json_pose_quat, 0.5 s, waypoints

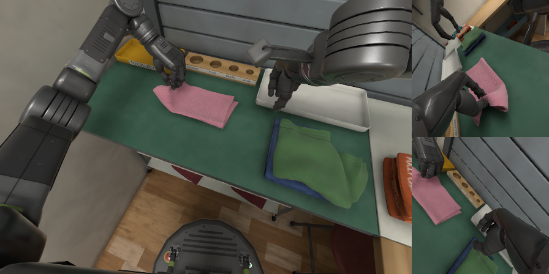R 442 -124 953, 0 0 -100, 100 3 0, 28, tips 14 26 125, 21 68 125, 4 68 125, -12 69 122, -28 71 109. L 569 152 861, -1 -2 -100, 38 93 -2, 3, tips 16 -33 124, 21 -50 126, 9 -52 126, -12 -47 122, -28 -49 110. Base. Head 5 50. Camera 143 6 1258, 51 5 -86, 8 -100 -1
{"right": {"position": [0.442, -0.124, 0.953], "rotation": [0.001, 0.698, 0.717, 0.001], "gripper": 0.028, "thumb": [0.014, 0.026, 0.125], "index": [0.021, 0.068, 0.125], "middle": [0.004, 0.068, 0.125], "ring": [-0.012, 0.069, 0.122], "little": [-0.028, 0.071, 0.109]}, "left": {"position": [0.569, 0.152, 0.861], "rotation": [0.001, -0.192, -0.981, 0.009], "gripper": 0.003, "thumb": [0.016, -0.033, 0.124], "index": [0.021, -0.050, 0.126], "middle": [0.009, -0.052, 0.126], "ring": [-0.012, -0.047, 0.122], "little": [-0.028, -0.049, 0.110]}, "base": [0.000, 0.000, 0.000], "head": [0.086, 0.874]}

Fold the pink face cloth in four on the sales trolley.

{"right": {"position": [0.442, -0.125, 0.952], "thumb": [0.015, 0.026, 0.124], "index": [0.021, 0.069, 0.125]}, "left": {"position": [0.564, 0.139, 0.874], "rotation": [0.002, -0.192, -0.981, 0.001], "gripper": 0.000, "thumb": [0.021, -0.077, 0.100], "index": [0.018, -0.023, 0.111], "middle": [0.005, -0.040, 0.119]}, "head": [0.087, 0.873]}
